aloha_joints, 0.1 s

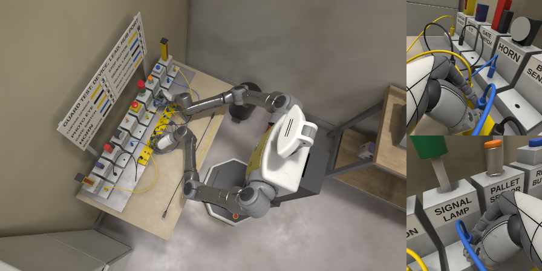R joints 31 27 -48 71 -10 -38 125, 780 -171 70, 46 53 -71, 77 -64 2, 1, tips 16 38 134, 17 62 135, 7 48 67, -11 47 60. L joints 37 11 -68 73 -17 -92 164, 686 53 69, 70 -14 -70, -21 -98 -2, 1, tips 17 -38 133, 17 -63 135, 7 -49 68, -12 -47 60. Torso joints 871. Base. Camera 341 439 1580, 4 -34 -94, -91 -40 10
[0.642, 0.184, -1.182, 1.274, -0.298, -1.608, 2.864, 0.01, 0.017, -0.038, 0.133, 0.017, -0.063, 0.135, 0.007, -0.049, 0.068, -0.012, -0.047, 0.060, 0.544, 0.475, -0.845, 1.248, -0.169, -0.657, 2.179, 0.01, 0.016, 0.038, 0.134, 0.017, 0.062, 0.135, 0.007, 0.048, 0.067, -0.011, 0.047, 0.060, 0.871, 0.000, 0.000, 0.000]

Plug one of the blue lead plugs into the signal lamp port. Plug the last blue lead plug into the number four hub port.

[0.639, 0.174, -1.186, 1.236, -0.300, -1.583, 2.877, 0.00, 0.020, -0.069, 0.119, 0.023, -0.032, 0.120, 0.007, -0.049, 0.068, -0.012, -0.047, 0.060, 0.540, 0.457, -0.841, 1.208, -0.183, -0.630, 2.184, 0.00, 0.020, 0.071, 0.120, 0.024, 0.029, 0.118, 0.007, 0.048, 0.067, -0.011, 0.047, 0.060, 0.871, 0.000, 0.000, 0.000]
